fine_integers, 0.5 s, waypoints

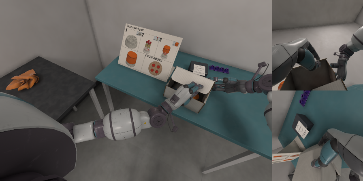R 773 -91 127, -12 98 -16, 44 -9 -89, 50, tips 21 10 153, 20 105 155, 9 54 93. L 629 -34 191, 85 -51 -10, -11 0 -99, 0, tips 21 -44 153, 25 -71 154, 9 -56 79. Base. Head 29 50. Camera 122 37 674, 56 31 -77, 48 -88 0
77264,-9061,12708,-16723,-4820,-2269,4969,2113,963,15345,2043,10520,15453,875,5424,9288,62853,-3430,19061,-10069,16683,-15628,0,2063,-4423,15282,2530,-7062,15423,894,-5603,7885,0,0,0,5028,8808

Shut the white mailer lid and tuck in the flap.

77026,-9017,12696,-16769,-5169,-2365,4717,2117,976,15348,2097,10088,15453,878,5437,9232,62603,-3389,16385,-12355,18505,-14558,1962,2164,-3200,15286,2122,-8982,15380,847,-5431,9141,-8,-2,1,5023,8808
